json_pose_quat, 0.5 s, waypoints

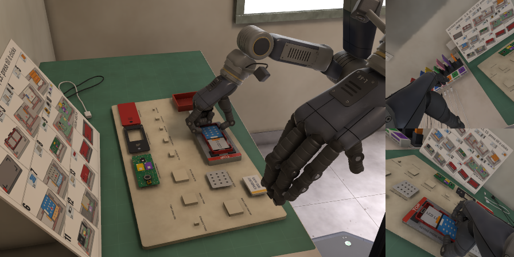R 461 -175 828, -1 9 -100, 100 2 -1, 29, tips 16 16 107, 16 77 108, 6 44 74, -10 40 66, -22 39 59. L 477 260 1049, 0 0 -100, -100 0 0, 96, tips 15 12 123, 21 -106 124, 4 -106 125, -13 -107 122, -28 -104 102. Base. Camera 720 571 1350, -23 -81 -54, -96 27 0
{"right": {"position": [0.461, -0.175, 0.828], "rotation": [0.035, -0.701, -0.712, -0.026], "gripper": 0.029, "thumb": [0.016, 0.016, 0.107], "index": [0.016, 0.077, 0.108], "middle": [0.006, 0.044, 0.074], "ring": [-0.010, 0.040, 0.066], "little": [-0.022, 0.039, 0.059]}, "left": {"position": [0.477, 0.260, 1.049], "rotation": [0.002, 0.708, -0.707, 0.000], "gripper": 0.096, "thumb": [0.015, 0.012, 0.123], "index": [0.021, -0.106, 0.124], "middle": [0.004, -0.106, 0.125], "ring": [-0.013, -0.107, 0.122], "little": [-0.028, -0.104, 0.102]}, "base": [0.000, 0.000, 0.000]}

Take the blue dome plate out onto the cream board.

{"right": {"position": [0.461, -0.175, 0.824], "gripper": 0.025, "thumb": [0.017, 0.019, 0.107], "index": [0.016, 0.074, 0.107], "middle": [0.006, 0.044, 0.073], "ring": [-0.010, 0.040, 0.065], "little": [-0.021, 0.039, 0.058]}, "left": {"position": [0.477, 0.261, 1.049], "rotation": [0.000, 0.707, -0.707, -0.001]}}
